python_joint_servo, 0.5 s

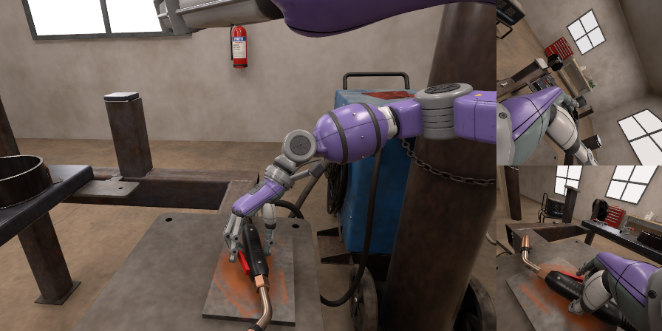R joints 113 75 -88 88 -61 40 157, 572 -337 37, -5 32 -95, 92 38 8, 46, tips 15 22 127, 25 94 127, 3 73 124, -14 70 119. L joints 113 20 -39 129 31 -82 142, 526 -62 462, 34 -94 4, -93 -33 15, 96, tips 15 12 123, 21 -106 124, 4 -106 125, -13 -107 122. Torso joints 211. Camera 519 119 410, 12 -91 -39, -99 -12 -2
right.servo_j([1.972, 1.306, -1.540, 1.527, -1.057, 0.700, 2.744])
right.gripper.move(0.046)
right.move_thumb(0.015, 0.022, 0.127)
right.move_index(0.025, 0.094, 0.127)
right.move_middle(0.003, 0.073, 0.124)
right.move_ring(-0.014, 0.070, 0.119)
left.servo_j([1.968, 0.350, -0.678, 2.250, 0.542, -1.434, 2.486])
left.gripper.move(0.096)
left.move_thumb(0.015, 0.012, 0.123)
left.move_index(0.021, -0.106, 0.124)
left.move_middle(0.004, -0.106, 0.125)
left.move_ring(-0.013, -0.107, 0.122)
torso.move(0.211)

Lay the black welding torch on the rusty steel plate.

right.servo_j([2.004, 1.325, -1.519, 1.548, -1.065, 0.739, 2.776])
right.gripper.move(0.094)
right.move_thumb(0.015, -0.007, 0.124)
right.move_index(0.021, 0.105, 0.124)
right.move_middle(0.004, 0.103, 0.126)
right.move_ring(-0.012, 0.100, 0.121)
